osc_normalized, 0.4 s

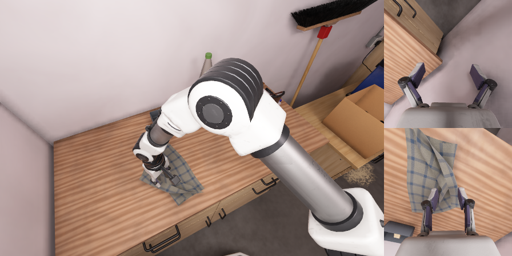R 555 -333 89, -8 1 -100, 34 94 -1, 44. L 661 97 148, 0 0 -100, 0 100 0, 96. Camera 370 -128 744, 19 -57 -80, -95 -33 1

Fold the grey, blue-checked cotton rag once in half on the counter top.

[0.522, 0.099, 0.046, -0.025, -0.062, -0.279, -0.03, 0.001, 0.003, -0.001, 0.000, 0.000, 0.000, -1.00]
